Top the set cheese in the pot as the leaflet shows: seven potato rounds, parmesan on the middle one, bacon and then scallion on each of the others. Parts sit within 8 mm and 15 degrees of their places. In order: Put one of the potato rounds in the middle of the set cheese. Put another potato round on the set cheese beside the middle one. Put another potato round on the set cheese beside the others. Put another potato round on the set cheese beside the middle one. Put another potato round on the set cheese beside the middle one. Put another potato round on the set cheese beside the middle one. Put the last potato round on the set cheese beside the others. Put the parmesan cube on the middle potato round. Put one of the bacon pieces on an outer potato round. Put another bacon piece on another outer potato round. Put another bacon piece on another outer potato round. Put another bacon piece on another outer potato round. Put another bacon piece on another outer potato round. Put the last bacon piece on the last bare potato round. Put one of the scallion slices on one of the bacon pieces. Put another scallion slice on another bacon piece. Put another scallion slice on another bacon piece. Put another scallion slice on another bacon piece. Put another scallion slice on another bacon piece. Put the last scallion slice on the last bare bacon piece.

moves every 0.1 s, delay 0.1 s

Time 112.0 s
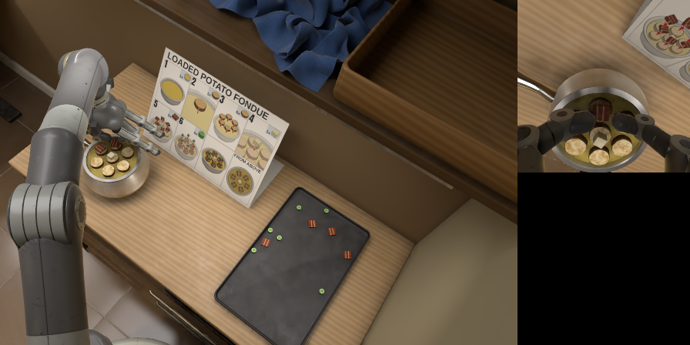C560 R416745412504600500600496492019t500478657i530622659m500520660r470622659e425657316

R538473471i500502499
R546480467499499499500
R551488467499498499500r500501499
R553493469499498499500
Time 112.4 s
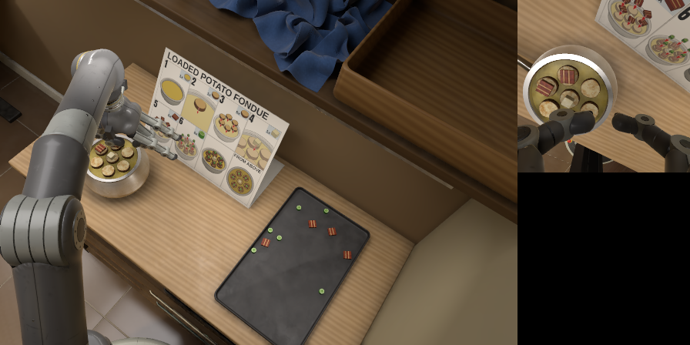C560 R429735402504600501600496493019t500477657i530625657m500520660r470624658e431644303

R555497470499499499500
R556500473499499499500
R557503475499498499500
R558506477
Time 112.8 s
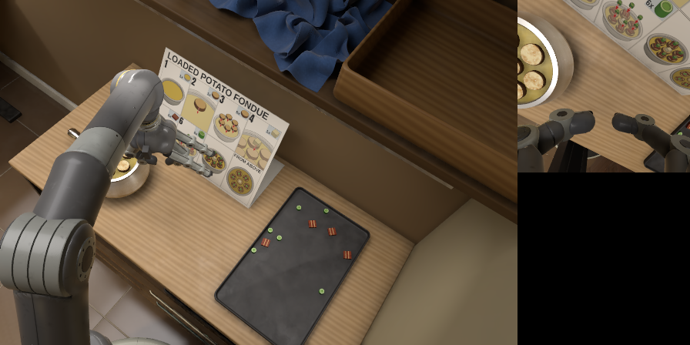C560 R456732387506600500600494496019t500477658i530625657m500520660r470624657e439636292

R559508479500499499500
R559509482500498499500
R558510483
R559512485500499499500
